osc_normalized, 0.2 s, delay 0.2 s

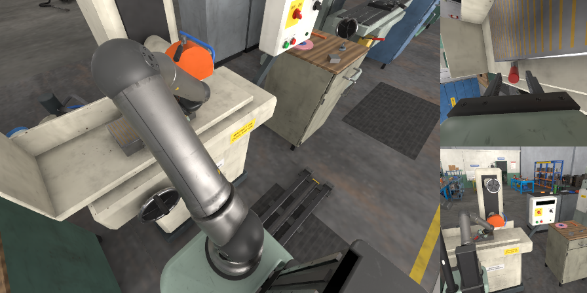R 505 -47 78, 29 75 -60, -1 -62 -78, 52. Base. Camera -12 100 616, 45 -41 -79, -67 -74 0

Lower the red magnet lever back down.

[-0.209, -0.057, 0.107, -0.090, 0.029, 0.007, -0.66, 0.000, 0.000, 0.000]
